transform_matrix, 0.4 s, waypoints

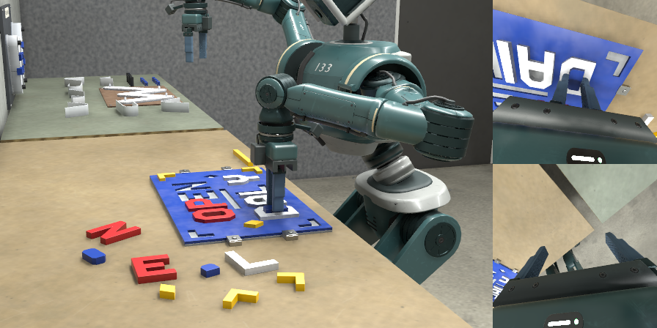R 301 -474 230, 0 0 -100, -51 -86 0, 110. L 324 335 32, 1 0 -100, 1 100 0, 24. Base. Camera 711 1513 422, -26 -93 -25, -96 27 0
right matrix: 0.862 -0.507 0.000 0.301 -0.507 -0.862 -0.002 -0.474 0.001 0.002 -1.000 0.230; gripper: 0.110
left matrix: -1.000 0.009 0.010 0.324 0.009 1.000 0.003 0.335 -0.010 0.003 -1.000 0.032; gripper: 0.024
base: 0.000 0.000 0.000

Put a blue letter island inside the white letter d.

right matrix: 0.865 -0.502 0.001 0.301 -0.502 -0.865 0.003 -0.474 0.000 -0.003 -1.000 0.230
left matrix: -1.000 0.011 0.002 0.324 0.011 1.000 0.006 0.335 -0.002 0.006 -1.000 0.028; gripper: 0.018
